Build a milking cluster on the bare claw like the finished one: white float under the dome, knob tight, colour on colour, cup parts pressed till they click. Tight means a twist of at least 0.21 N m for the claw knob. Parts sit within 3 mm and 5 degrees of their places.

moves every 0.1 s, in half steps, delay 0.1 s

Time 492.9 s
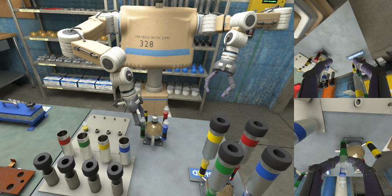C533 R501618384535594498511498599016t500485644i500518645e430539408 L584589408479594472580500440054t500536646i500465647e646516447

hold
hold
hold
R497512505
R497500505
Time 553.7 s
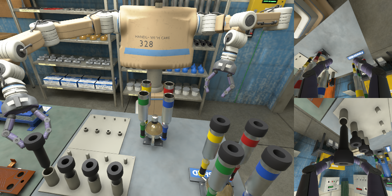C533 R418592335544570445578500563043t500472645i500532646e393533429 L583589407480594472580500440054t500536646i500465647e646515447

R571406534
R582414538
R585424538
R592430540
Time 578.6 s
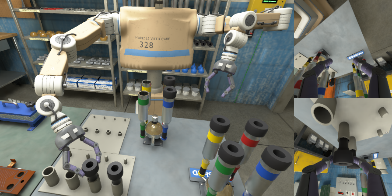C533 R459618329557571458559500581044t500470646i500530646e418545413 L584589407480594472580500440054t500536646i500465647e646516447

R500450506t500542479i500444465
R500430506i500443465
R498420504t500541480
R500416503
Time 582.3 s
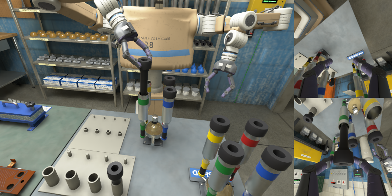C533 R501549385557571459559499581043t500471645i500531646e408500424 L584589407480594472580500440054t500536646i500465647e646516447

R498562501
R498568504
R498566504
R498562504
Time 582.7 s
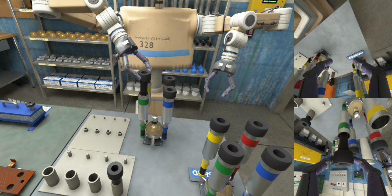C533 R501561384557571459559499581043t500471645i500531646e407507421 L584589407480594472580500440054t500536646i500465647e646516447

R500554503
R498538501e500522494
R500526503
R498516504
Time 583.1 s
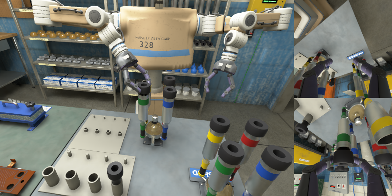C533 R501573385557571459559499581043t500471645i500531646e407514419 L584589407480594472580500440054t500536646i500465647e646516447

R498516504
R497518503
R497522503
R497526503
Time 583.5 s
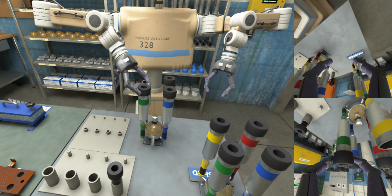C533 R501575385557570458559499581043t500471645i500531646e407516419 L584589408480594472580500440054t500536646i500465647e646516447

R497528503
hold
R497526505
hold
hold
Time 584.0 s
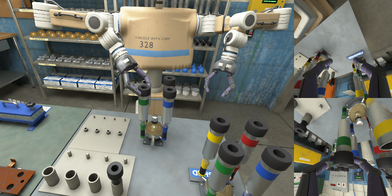C533 R501575384558570458559500580043t500471645i500531646e406517419 L584589408480594472580500440054t500536646i500465647e646516447

R497512505
R497498505
R498494504
R498490504
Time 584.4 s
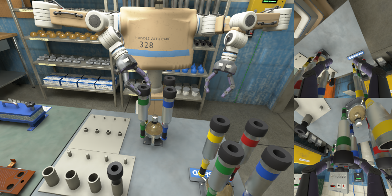C533 R501575385557571459559499581043t500471645i500531646e407516419 L584589407480594472580500440054t500536646i500465647e646516447

hold
hold
hold
hold
R500494503t500522493i500467488
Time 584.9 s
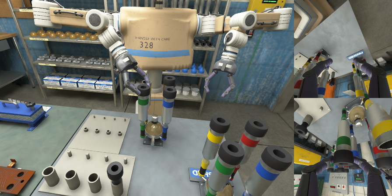C533 R500575385557571459559499581043t500471645i500531646e407515419 L584589407480594472580500440054t500536646i500465647e646516447

R500496503t500501500i500499500
R500494503t500498500i500502500
R497490503t500496500i500503500
R497470503t500490500i500509500
R497452500t500488500i500511500
R491446484t500491500i500508500
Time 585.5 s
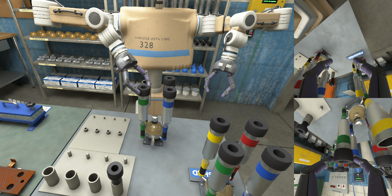C533 R500572385557571459559499581054t500465645i500536647e407514419 L584589407480594472580500440054t500536646i500465647e646516447

R485458463i500503500
R474480433
R466502411e496514498
R463522400
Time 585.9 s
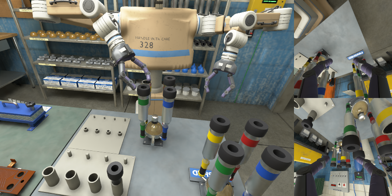C533 R498564377557571459559499581070t500457645i500543647e406511421 L584589407480594472580500440054t500536646i500465647e646516447

R464532405497500500500
R465542409
R465548409
R466556413
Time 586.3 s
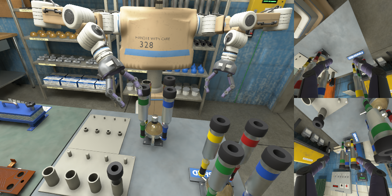C533 R491570357557571459559499581070t500457645i500543647e407517419 L584589407480594472580500440054t500536646i500465647e646516447

R469562416
R470568421
R472574427
R476584437
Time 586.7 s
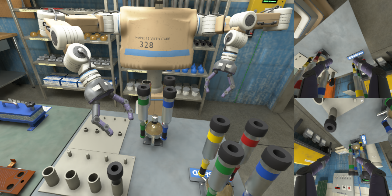C533 R484583339557571460559499581070t500457645i500543647e413524414 L584589407480594472580500440054t500536646i500465647e646516447

R480590449497502500500
R489592468
R494586484
R497566497
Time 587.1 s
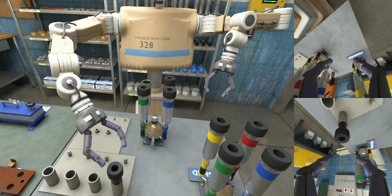C533 R480601328557571459559499581070t500457645i500543647e423535410 L584589407480594472580500440054t500536646i500465647e646516447

R500546503
R501520504
hold
hold
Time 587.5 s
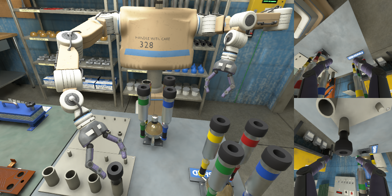C533 R480612327557571459559500581070t500457645i500543647e427542409 L584589407480594472580500440054t500536646i500465647e646516447

hold
R498508504t500506501i500495500
R498520504
R498526504i500495500
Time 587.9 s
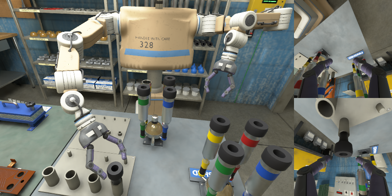C533 R480613327557571458559500581065t500459646i500541647e427542409 L584589407480594472580500440054t500536646i500465647e646516447

R500524506t500505500i500495500
R500516506t500505500i500495500
R498510504t500505500i500495500
Rt500505500i500495500
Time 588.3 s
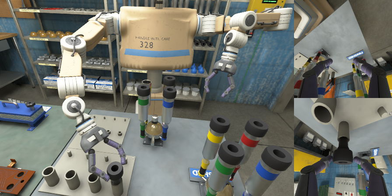C533 R480618327557571458559500581053t500466646i500535647e429546409 L584589407480594472580500440054t500536646i500465647e646516447

R500498503t500506500i500495500
Rt500501500i500499500
Rt500516495i500476493
Rt500531487i500455479
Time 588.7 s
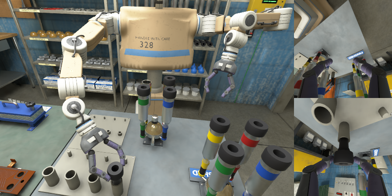C533 R480618327557571458559500581048t500469647i500533647e430546409 L584589407480594472580500440054t500536646i500465647e646516447

R500494506t500542478i500443465
R500474506t500540479
R498450504t500540479i500443465
R498430504t500540480
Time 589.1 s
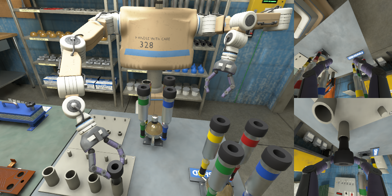C533 R480616327557571458559500581043t500472645i500531646e429545409 L584589407480594472580500440054t500536646i500465647e646516447

R500422506
R498416504500498500500
R498410504500494500500e493442498
R502402512500484500500
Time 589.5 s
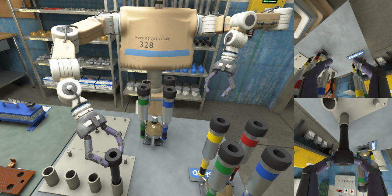C533 R480600327557571458559500581043t500472645i500532646e424536410 L584589407480594472580500440054t500536646i500465647e646516447

R504390517500474500500
R506390529500468500500
R509394539500464500500
R511398551500462500500
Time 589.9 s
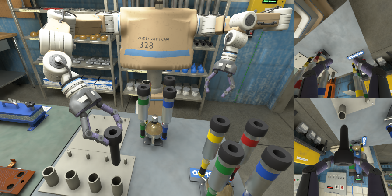C533 R481579331564571469543501590043t500472645i500532646e423523410 L584589407480594472580500440054t500536646i500465647e646516447

R515406555500460500500
R518414561502458499500
R517422564502458499500
R517428564500460500500
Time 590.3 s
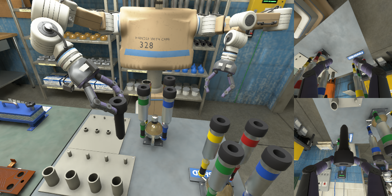C533 R484561342570571488517500599043t500472645i500532646e425511411 L584589407480594472580500440054t500536646i500465647e646516447

R518432568500460500500
R520438570501460502500
R519440573501458502500
R521444574500458500500
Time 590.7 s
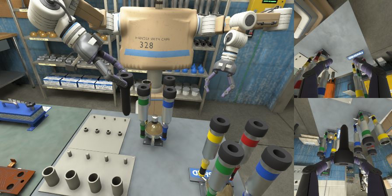C533 R488548356570571507489500599043t500472645i500532646e429501414 L584589407480594472580500440054t500536646i500465647e646516447

R522448576502460499500
R523452580502460499500
R523454580500460500500
R524456587500458500500
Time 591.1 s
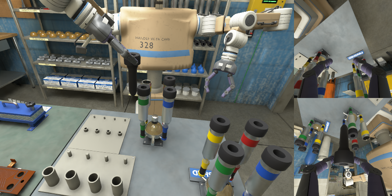C533 R492538371565571526462500593043t500472645i500532646e432493417 L584589407480594472580500440054t500536646i500465647e646516447

R526460590500458500500
R528468595502460499500
R528476602502460499500
R529494606502462499500
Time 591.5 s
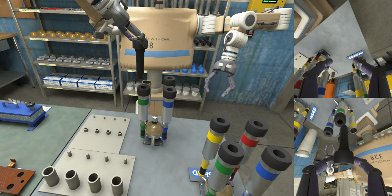C533 R498531390555571544438500578043t500472645i500532646e434486422 L584589407479594472580500440054t500536646i500465647e646516447

R528514602500466500500
R519542575500472500500
R512562548502478499500
R504558520502488499500
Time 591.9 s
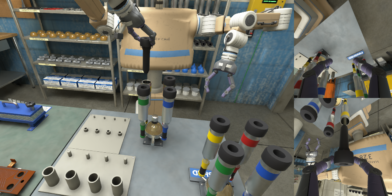C533 R503536408543571555422500562043t500472645i500532646e433484423 L584589408479594472580500440054t500536646i500465647e646516447

R499542508
R498522504
hold
R497498503500500500500
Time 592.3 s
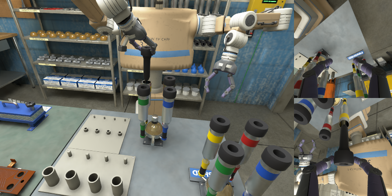C533 R503544409542571557419500559043t500472645i500532646e432488421 L584589407479594472580500440054t500536646i500465647e646516447

hold
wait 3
R497498503
R495500504
hold
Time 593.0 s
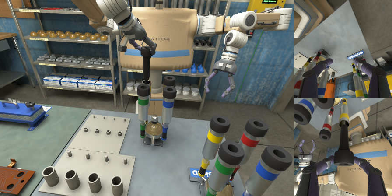C533 R503544409542571557419500559043t500472645i500532646e432488420 L584589407479594472580500440054t500536646i500465647e646516447

R497498503
hold
hold
R501502504
R504508505
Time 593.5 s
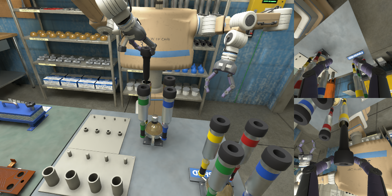C533 R503544409542571557419500559043t500472645i500532646e432488420 L584589407479594472580500440054t500536646i500465647e646516447

R503514503500500503500
R500518503
R498530501500500500500
R497542503
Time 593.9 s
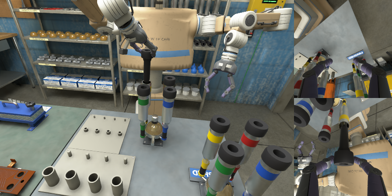C533 R504547409541571557419499559043t500472645i500532646e433489420 L584589407479594472580500440054t500536646i500465647e646516447

R497556503
R497562503
R497568503
R497568503
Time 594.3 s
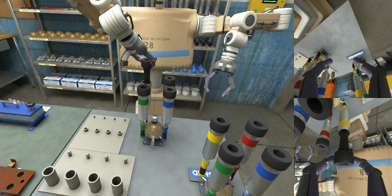C533 R504558409541571557419499559043t500472645i500532646e432494416 L584589407479594472580500440054t500536646i500465647e646516447

R498562501
R498554501
R497538503
R497526503
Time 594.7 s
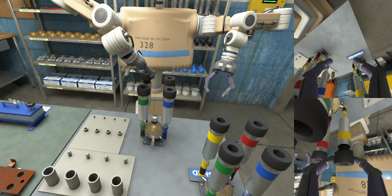C533 R504571409541571557419499559043t500472645i500532646e433501413 L584589407479594472580500440054t500536646i500465647e646516447

R497518503
R498516501
R497518503
R497524503
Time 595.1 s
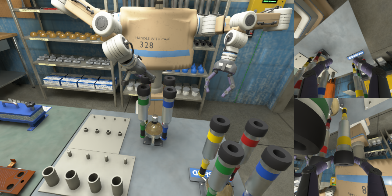C533 R504575409541571557419500559043t500472645i500532646e433503412 L584589408479594472580500440054t500536646i500465647e646516447

R497526503
R497528503
R497528503
R497498500500500500500
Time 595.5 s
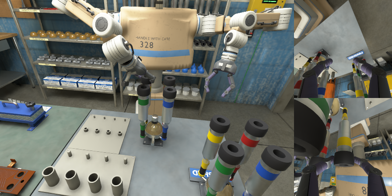C533 R504576409542570558419500559043t500473645i500532645e434504412 L584589408479594472580500440054t500536646i500465647e646516447

hold
hold
L498496504
hold
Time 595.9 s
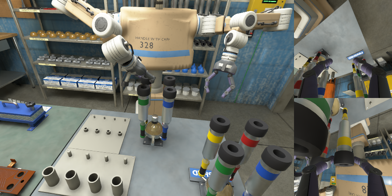C533 R504575408542570558419500559043t500472645i500532646e434504412 L584589407479594472580500440054t500536646i500465647e646516447

hold
R498498504
R498496504
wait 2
R497496503498502501500
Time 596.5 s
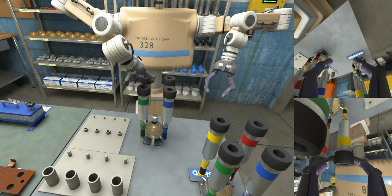C533 R504575409541570558419500559043t500472645i500532646e433503412 L584589407479594472580500440054t500536646i500465647e646516447

R497494503
R498492504
R498492504
hold
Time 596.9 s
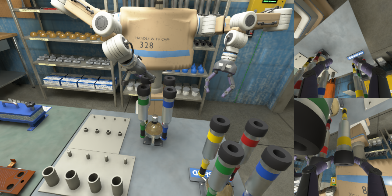C533 R504575409541571557420499559043t500472645i500532646e433503412 L584589407479594472580500440054t500536646i500465647e646516447

hold
R497494503t500524492i500464487
R497496503t500502500i500496500
R498494501t500498500i500502500
R498490501t500497500i500503500
R498472501t500490500i500508500
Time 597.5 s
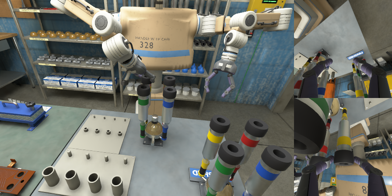C533 R504575409542571557419500559048t500469646i500534647e433503412 L584589407480594472580500440054t500536646i500465647e646516447

R494454502500502500500t500486500i500511500
R482452500500514506500t500490500i500507500
R465462498499528508500i500503500
R444484495500546513500
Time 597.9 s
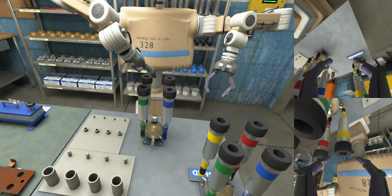C533 R502567408543572554424498564069t500457646i500543647e430499414 L584589407479594472580500440054t500536646i500465647e646516447

R430504491500558516500
R427516491498566520500
R431520493498568520500
R438522495498568520500e426508549
